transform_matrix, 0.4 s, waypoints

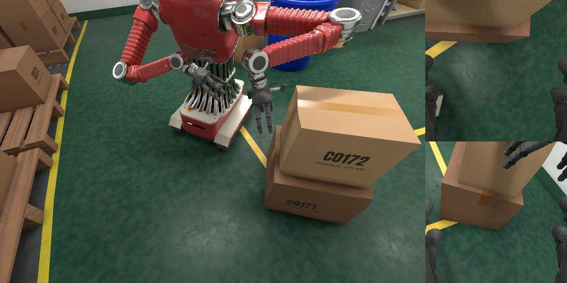R 347 241 565, -4 89 -45, 88 25 41, 126, tips 18 -74 147, 18 74 147, -18 74 147, -18 -74 147. L 409 463 543, 5 34 -94, 96 25 14, 126, tips 18 74 147, 18 -74 147, -18 -74 147, -18 74 147. Camera 1006 562 1092, -55 -33 -77, -47 88 -4
right matrix: -0.477 0.878 -0.039 0.347 0.382 0.247 0.891 0.241 0.792 0.410 -0.453 0.565; gripper: 0.126; thumb: 0.018 -0.074 0.147; index: 0.018 0.074 0.147; middle: -0.018 0.074 0.147; ring: -0.018 -0.074 0.147
left matrix: -0.285 0.957 0.048 0.409 0.906 0.253 0.339 0.463 0.312 0.140 -0.940 0.543; gripper: 0.126; thumb: 0.018 0.074 0.147; index: 0.018 -0.074 0.147; middle: -0.018 -0.074 0.147; ring: -0.018 0.074 0.147

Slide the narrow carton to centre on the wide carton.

done
